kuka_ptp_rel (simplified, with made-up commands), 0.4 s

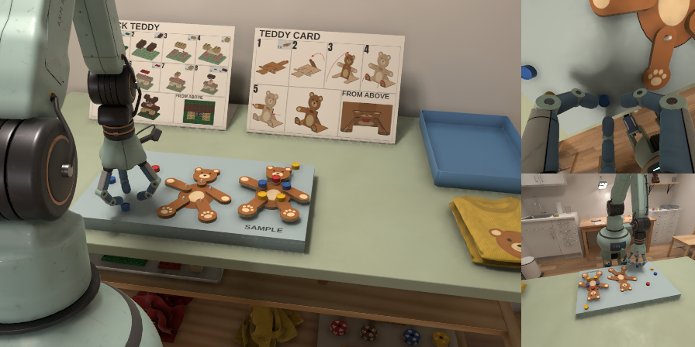R joints -4 30 126 -3 16 158, 366 27 60, 0 0 -100, -88 -47 0, 33, tips 0 -23 133, 22 13 133, -21 12 133. Torso joints 275. Base. Camera -500 -330 657, 86 8 -51, 10 -99 1

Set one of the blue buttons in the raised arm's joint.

PTP_REL {A1 -0.78, A2 0.85, A3 -0.24, A4 -0.20, A5 -0.81, A6 1.36}
GRIP(26.8)
SET_thumb({thumb_x 0.0, thumb_y 0.3, thumb_z -1.8})
SET_index({index_x -2.3, index_y -1.6, index_z -1.9})
SET_middle({middle_x 3.2, middle_y -1.3, middle_z -1.9})
